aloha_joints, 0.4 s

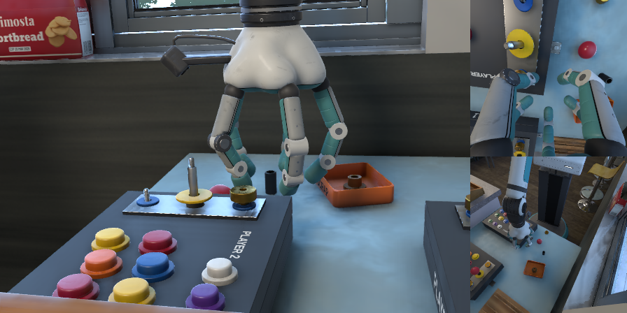R joints -2 52 89 0 39 -30, 649 25 873, 0 0 -100, 84 54 0, 60, tips 0 -40 148, 35 -11 147, 22 30 146, -22 30 146, -35 -12 146. Torso joints 765. Base. Camera 619 -515 1050, -2 96 -28, 100 1 -5
[-0.040, 0.914, 1.549, 0.000, 0.678, -0.525, 0.38, 0.000, -0.040, 0.148, 0.035, -0.011, 0.147, 0.022, 0.030, 0.146, -0.022, 0.030, 0.146, -0.035, -0.012, 0.146, 0.765, 0.000, 0.000, 0.000]

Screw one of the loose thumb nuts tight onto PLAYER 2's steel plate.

[-0.037, 0.914, 1.548, 0.004, 0.677, -0.531, 0.37, 0.000, -0.037, 0.147, 0.035, -0.011, 0.146, 0.022, 0.030, 0.146, -0.022, 0.030, 0.146, -0.036, -0.012, 0.146, 0.765, 0.000, 0.000, 0.000]
